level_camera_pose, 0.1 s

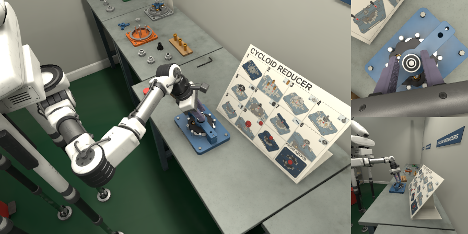R 35 745 618, 46 89 -3, -8 0 -100, 36. Base. Camera 846, -7 77 63, 100 9 0
R509686405546589497492500400036 B500500500

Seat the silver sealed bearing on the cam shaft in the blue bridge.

R509686405546589497492501400018
